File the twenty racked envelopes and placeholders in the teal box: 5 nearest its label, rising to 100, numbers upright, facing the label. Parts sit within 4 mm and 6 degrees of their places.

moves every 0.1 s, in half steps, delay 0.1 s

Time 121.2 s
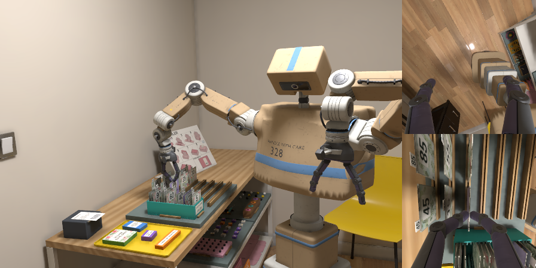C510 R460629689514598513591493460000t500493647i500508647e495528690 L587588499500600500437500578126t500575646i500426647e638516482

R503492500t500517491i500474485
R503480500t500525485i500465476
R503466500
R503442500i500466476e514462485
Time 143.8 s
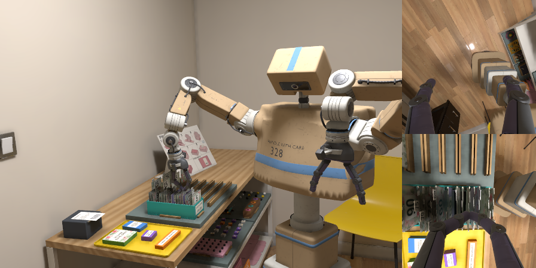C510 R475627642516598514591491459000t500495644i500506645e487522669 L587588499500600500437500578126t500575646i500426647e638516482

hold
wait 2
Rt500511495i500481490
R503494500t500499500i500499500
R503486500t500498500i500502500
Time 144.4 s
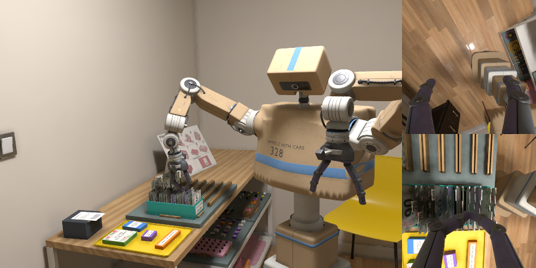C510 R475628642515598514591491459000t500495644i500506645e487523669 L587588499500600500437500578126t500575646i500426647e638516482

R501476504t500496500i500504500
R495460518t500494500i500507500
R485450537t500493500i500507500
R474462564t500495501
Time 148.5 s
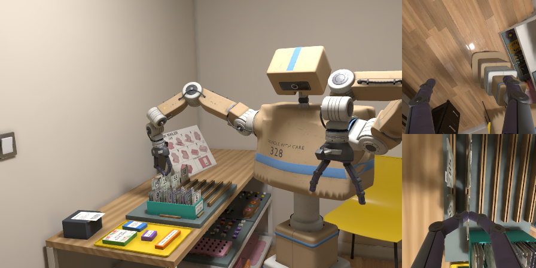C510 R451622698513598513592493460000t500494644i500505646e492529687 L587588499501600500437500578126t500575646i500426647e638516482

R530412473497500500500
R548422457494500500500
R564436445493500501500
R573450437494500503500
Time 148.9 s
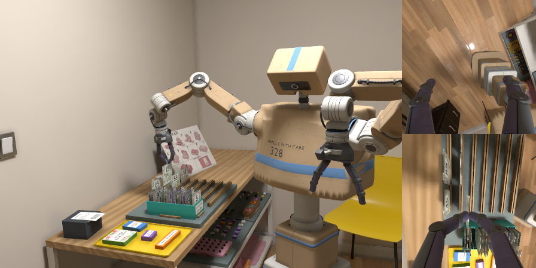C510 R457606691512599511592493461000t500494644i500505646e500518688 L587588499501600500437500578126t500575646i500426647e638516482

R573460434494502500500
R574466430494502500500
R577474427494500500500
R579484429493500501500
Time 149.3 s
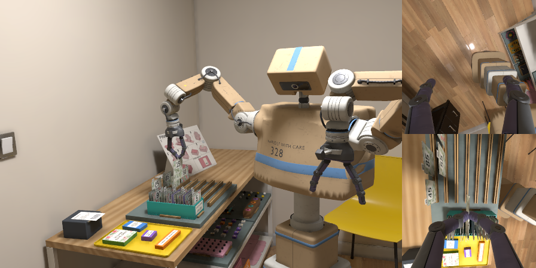C510 R472599678510599507592494460000t500494644i500505646e511512694 L587588499501600500437500578126t500575646i500426647e638516482

R579492429492500500500
R571498433
R558498445
R542498460
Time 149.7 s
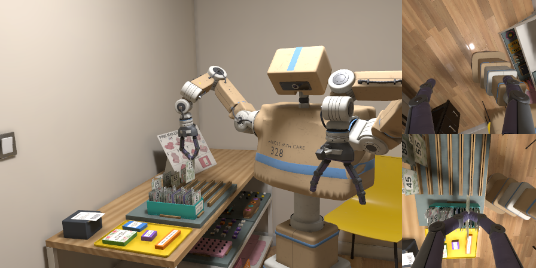C510 R486597664509600504592494461000t500494644i500505646e517512698 L587588499500600500437500578126t500575646i500426647e638516482

R528498475
R518500487
hold
R506498497
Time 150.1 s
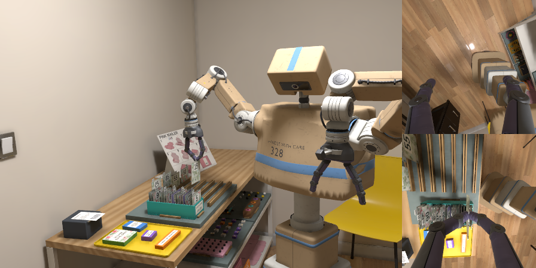C510 R491597659509599504592493461000t500494644i500505646e517511698 L587588499500600500437500578126t500575646i500426647e638516482

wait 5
R501498501
hold
hold
hold
R497504484494500503500
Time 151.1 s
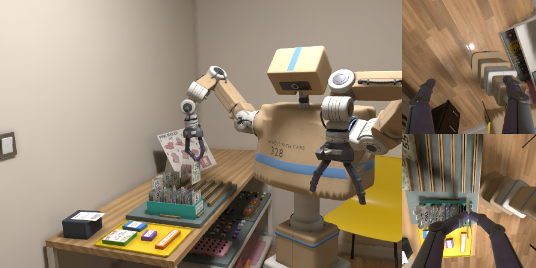C510 R491598659510599504592492461000t500494644i500505646e517512698 L587588499500600500437500578126t500575646i500426647e638516482

R490514468488500505500
R484532455488500505500
R483546454491500505500
R486554461t500522487i500466475
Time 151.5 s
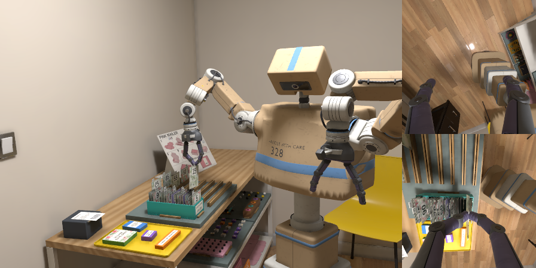C510 R488602652507600498592492461000t500494644i500505646e514514698 L587588499500600500437500578126t500575646i500426647e638516482

R493554474
R499542490
R501528499
R503516503501500499500
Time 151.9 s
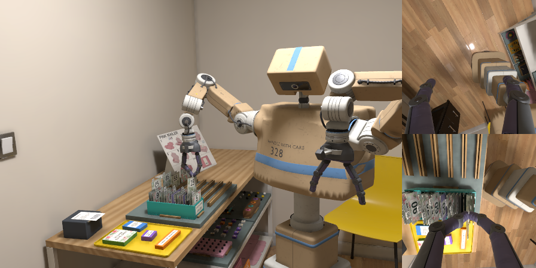C510 R486613647506600496592493461000t500494644i500505645e504519695 L587588499500600500437500578126t500575646i500426647e638516482

R503510503506500497500
R499506493514500495500
R495508483519500494500
R493520477519500494500
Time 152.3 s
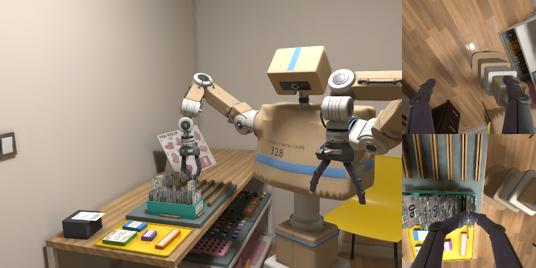C510 R486615647509599503592493461000t500494644i500505645e501519690 L587588499500600500437500578126t500575646i500426647e638516482

R494532478516500494500
R498542486
R502544496
R501536501
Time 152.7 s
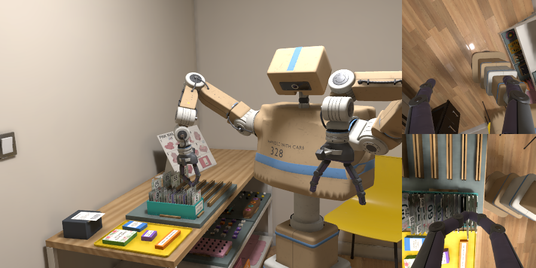C510 R484623643513598513591493460000t500494644i500505645e492518675 L587588498500600500437500578126t500575646i500426647e638516482

R503524503
R501510501
hold
hold
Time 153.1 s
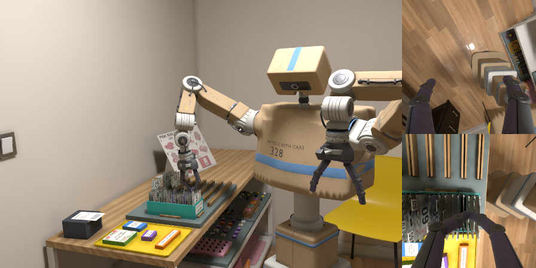C510 R484628643513598512591493460000t500494644i500505645e489521674 L587588499500600500437500578126t500575646i500426647e638516482

hold
Rt500517491i500473483
R503494500t500506497i500490495
R503486500t500499500i500501500
R501476504t500497500i500503500
R496458520t500495500i500504500
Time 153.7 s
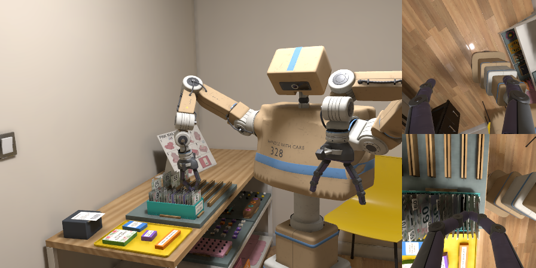C510 R484627643513598512591493460000t500492645i500506646e490521674 L587588499500600500437500578126t500575646i500426647e638516482

R490448539t500493500i500508500
R482462570t500494501
R477484594t500497501
R472498606503500500500e528510555
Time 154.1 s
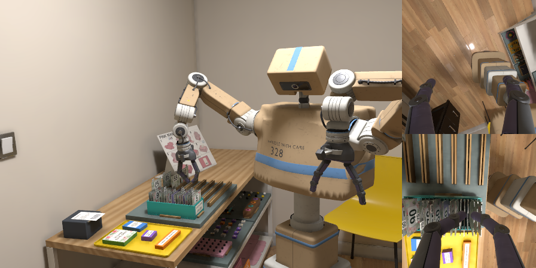C510 R482619651513599511591493460011t500485645i500513646e496518683 L587588499500600500437500578126t500575646i500426647e638516482

R472500606e528506542
R470498608e527504535
R472498609e525504528
R472498609
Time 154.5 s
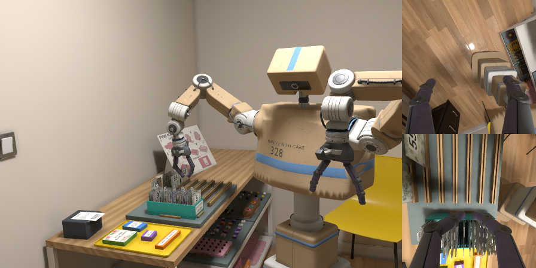C510 R476619672513598511591492460014t500485646i500515646e503520694 L587588499500600500437500578126t500575646i500426647e638516482

R472498609
R470498608
R470498608
R472498609
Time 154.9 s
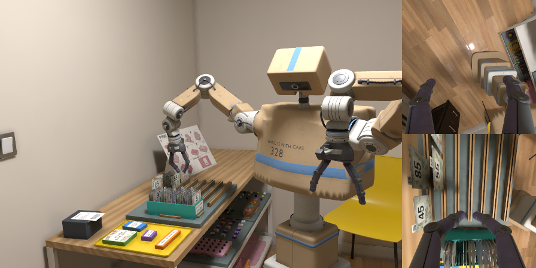C510 R470619694513598511591492460014t500485646i500515646e507521698 L587588499500600500437500578126t500575646i500426647e638516482

R470498610504500502500
R472506603
R475518595
R485534564
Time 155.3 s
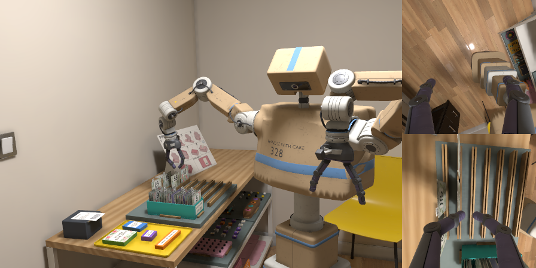C510 R464620716514598511591492460014t500485646i500515646e504525698 L587588499500600500437500578126t500575646i500426647e638516482

R494542529
R500532508
R501518501
hold
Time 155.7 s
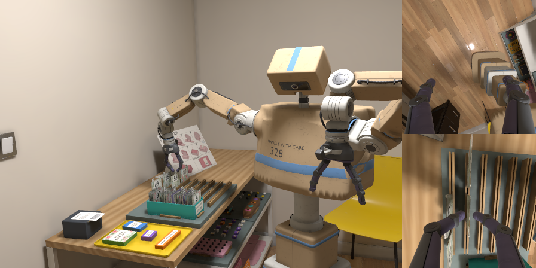C510 R462628724514598512591492460014t500485646i500515646e500532699 L587588499500600500437500578126t500575646i500426647e638516482

hold
hold
Rt500505500i500496500
hold
Rt500505500
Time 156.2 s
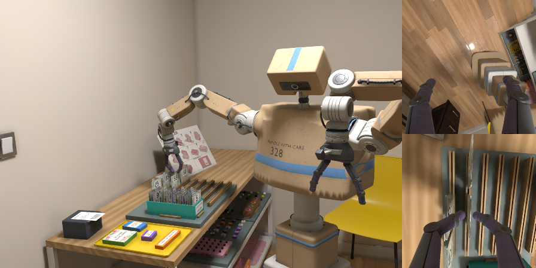C510 R462629724513598513591493460012t500486646i500514646e500533699 L587588499500600500437500578126t500575646i500426647e638516482

Rt500505500i500496500
Rt500505500i500496500
Rt500505500i500496500
Rt500503500i500496500
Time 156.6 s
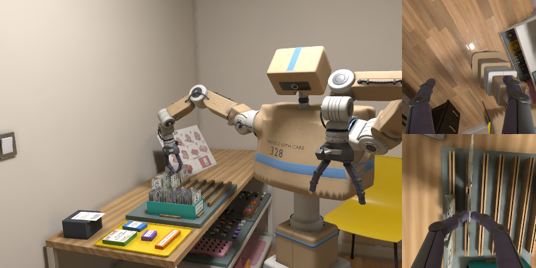C510 R462629724513598513591493460000t500493646i500510646e500533699 L587588499500600500437500578126t500575646i500426647e638516482

R503496500501500499500t500504498i500493497
R503492500t500514492i500479488
R503482500t500522486i500468479
R504466499t500524485i500466477
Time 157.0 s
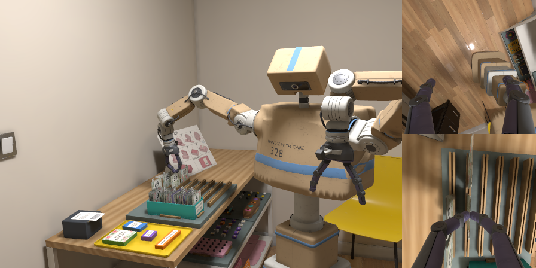C510 R462629725514598513591493460000t500495646i500507646e499533699 L587588499500600500437500578126t500575646i500426647e638516482

R503440497i500466477
R505420493
R509414471497500500500
R514420444496500501500
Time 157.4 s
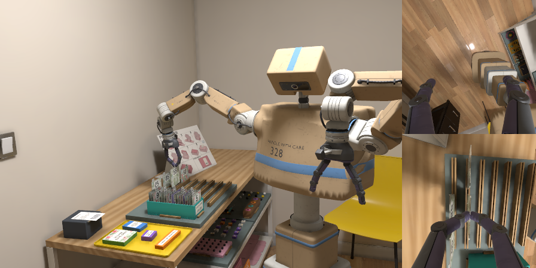C510 R462618724513598514591493460000t500496645i500507645e501526697 L587588499501600500437500578126t500575646i500426647e638516482

R517440420494500503500
R518458406493500501500
R519470399493500501500
R519472399493500501500
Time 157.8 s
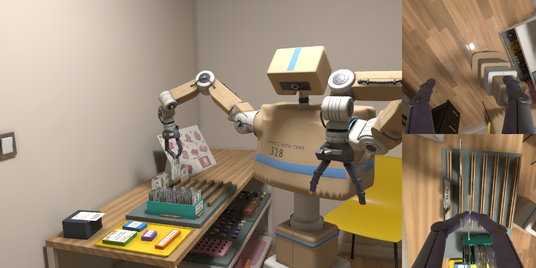C510 R464606710512599511592493460000t500496645i500507645e508516695 L587588499501600500437500578126t500575646i500426647e638516482

R519472399493500501500
R519472396493500501500
R519474396493500501500
R519480402493500501500
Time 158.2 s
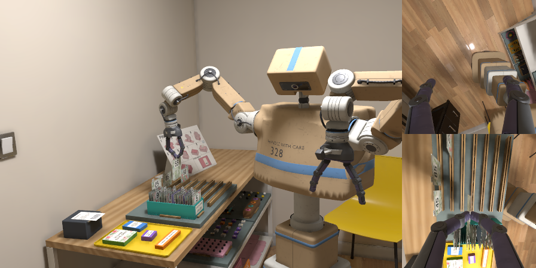C510 R467601689510599507592494461000t500496645i500507645e512511693 L587588499501600500437500578126t500575646i500426647e638516482

R517488414
R515494433
R509496454
R506496473
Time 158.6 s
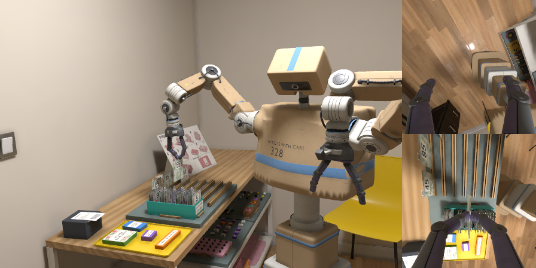C510 R470598671509599505592493461000t500496645i500507645e511510691 L587588499501600500437500578126t500575646i500426647e638516482

R505498488
R503498494497500500500
hold
hold
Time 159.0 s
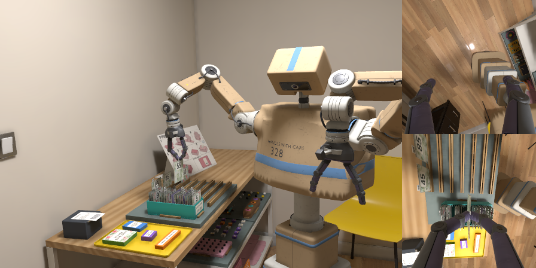C510 R471598667510599504592493461000t500496645i500507645e510510690 L587588499500600500437500578126t500575646i500426647e638516482

hold
R497504484493502504500
R489512467488502508500
R484530455488500508500
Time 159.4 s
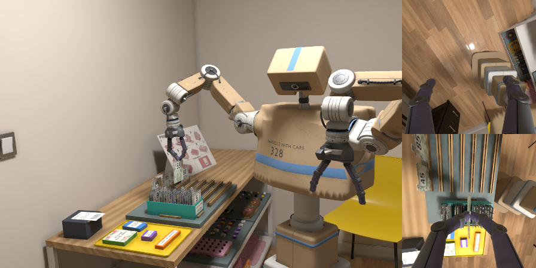C510 R470598666509600502592493461000t500496645i500507645e510511691 L587588499500600500437500578126t500575646i500426647e638516482

R484546452493500504500
R486556461
R491552475497500503500
R499540490
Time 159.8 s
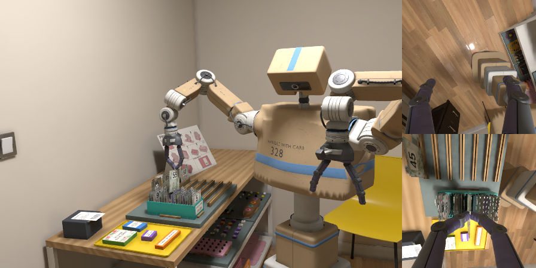C510 R466607657506600497592493461000t500496645i500507645e503516691 L587588499500600500437500578126t500575646i500426647e638516482

R504526499499500501500
R506516503504500499500
R503510500509500498500
R498506491514500495500
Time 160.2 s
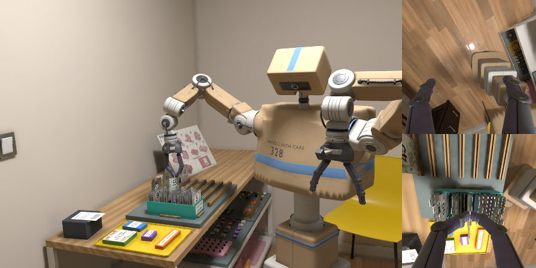C510 R466614656506600497592493461000t500496645i500507645e500520690 L587588499500600500437500578126t500575646i500426647e638516482

R495508483519500494500
R494520478519500494500
R494532478516500494500
R496540487
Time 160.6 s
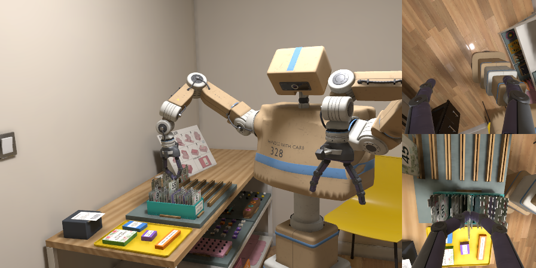C510 R464617654510599509592494460000t500496645i500507645e494518678 L587588499500600500437500578126t500575646i500426647e638516482

R500542494
R503536500
R503524503
R503512500
